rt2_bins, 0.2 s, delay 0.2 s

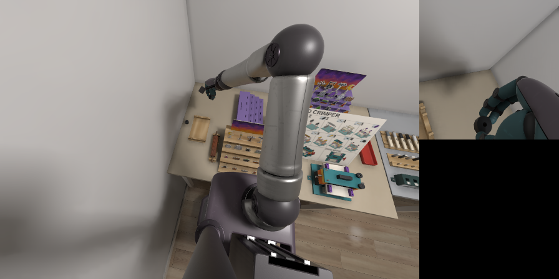R 578 273 204, 0 0 -100, 79 61 0, 18, tips 15 29 124, 24 62 125, 6 61 125, -10 43 57, -22 42 51. Base. Camera 3 167 880, 42 8 -90, 19 -98 0

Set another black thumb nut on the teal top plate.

0 112 95 136 128 129 109 247 128 128 128 128 128 128 128 128 128 128 128 128 128 128 128 128 128 128
